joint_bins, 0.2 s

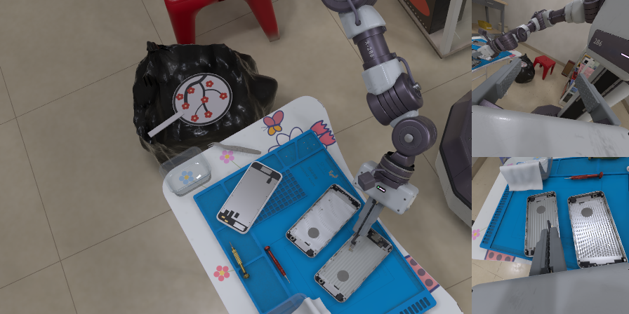R joints 38 61 -75 106 2 -58 -88, 573 -372 37, 75 -23 -62, -30 -95 0, 3. L joints 43 48 -44 110 -60 51 -132, 356 62 274, -42 -90 -7, -90 41 10, 104. Torso joints 611. Camera 978 -272 1265, -36 -28 -89, -36 92 -15

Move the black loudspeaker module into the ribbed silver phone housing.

120 140 128 131 139 144 134 0 128 128 128 128 128 128 128 255 128
